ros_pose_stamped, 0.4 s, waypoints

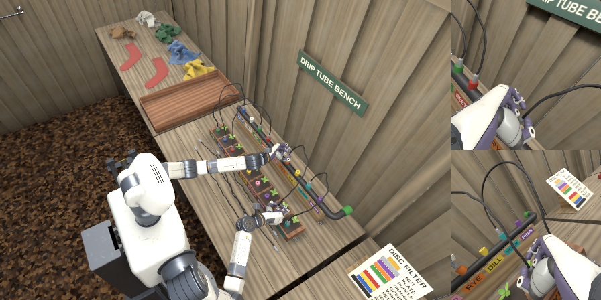R 604 -16 938, 73 57 -37, 61 -79 0, 5, tips 18 32 106, 18 62 108, 7 44 68, -10 41 59, -22 41 54. L 779 150 1019, 74 -56 -37, -62 -79 -5, 6, tips 18 -31 107, 18 -62 108, 6 -43 70, -10 -41 60, -22 -40 55. Base. Camera 81 -449 2204, 28 53 -80, 88 -48 -1
right_pose: {position: {x: 0.6041, y: -0.0155, z: 0.9383}, orientation: {x: -0.784, y: -0.268, z: -0.530, w: 0.180}}
right_gripper: {position: 0.0054}
right_thumb: {thumb_x: 0.0181, thumb_y: 0.0322, thumb_z: 0.1065}
right_index: {index_x: 0.0180, index_y: 0.0615, index_z: 0.1080}
right_middle: {middle_x: 0.0065, middle_y: 0.0437, middle_z: 0.0681}
right_ring: {ring_x: -0.0097, ring_y: 0.0411, ring_z: 0.0594}
right_little: {little_x: -0.0221, little_y: 0.0406, little_z: 0.0540}
left_pose: {position: {x: 0.7789, y: 0.1502, z: 1.0191}, orientation: {x: 0.779, y: -0.283, z: 0.536, w: 0.164}}
left_gripper: {position: 0.0062}
left_thumb: {thumb_x: 0.0185, thumb_y: -0.0314, thumb_z: 0.1066}
left_index: {index_x: 0.0183, index_y: -0.0623, index_z: 0.1079}
left_middle: {middle_x: 0.0064, middle_y: -0.0429, middle_z: 0.0704}
left_ring: {ring_x: -0.0100, ring_y: -0.0412, ring_z: 0.0602}
left_little: {little_x: -0.0220, little_y: -0.0398, little_z: 0.0546}
base: {forward: 0.0000, left: 0.0000, turn_left: 0.000}

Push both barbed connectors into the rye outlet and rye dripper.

right_pose: {position: {x: 0.6042, y: -0.0158, z: 0.9376}, orientation: {x: -0.784, y: -0.268, z: -0.530, w: 0.180}}
right_gripper: {position: 0.0000}
right_thumb: {thumb_x: 0.0172, thumb_y: 0.0373, thumb_z: 0.1065}
right_index: {index_x: 0.0180, index_y: 0.0566, index_z: 0.1080}
right_middle: {middle_x: 0.0065, middle_y: 0.0437, middle_z: 0.0735}
right_ring: {ring_x: -0.0097, ring_y: 0.0399, ring_z: 0.0664}
right_little: {little_x: -0.0209, little_y: 0.0392, little_z: 0.0596}
left_pose: {position: {x: 0.7781, y: 0.1513, z: 1.0178}, orientation: {x: 0.779, y: -0.283, z: 0.536, w: 0.164}}
left_gripper: {position: 0.0000}
left_thumb: {thumb_x: 0.0174, thumb_y: -0.0365, thumb_z: 0.1066}
left_index: {index_x: 0.0183, index_y: -0.0572, index_z: 0.1077}
left_middle: {middle_x: 0.0064, middle_y: -0.0435, middle_z: 0.0738}
left_ring: {ring_x: -0.0099, ring_y: -0.0397, ring_z: 0.0666}
left_little: {little_x: -0.0209, little_y: -0.0387, little_z: 0.0593}
base: {forward: 0.0000, left: -0.0002, turn_left: 0.000}
